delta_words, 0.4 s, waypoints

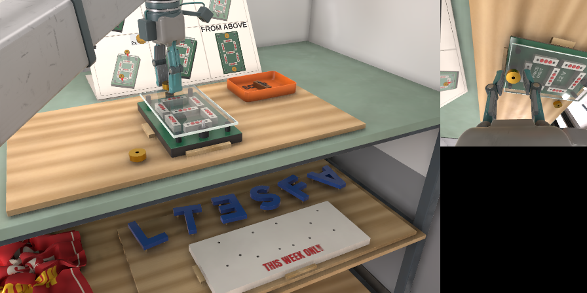R -107 277 774, 0 100 0, 61 0 -79, 37. Base. Camera 347, -1 48 88, 100 1 0

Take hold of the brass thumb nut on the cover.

R right 0 ccw 63 B500500500
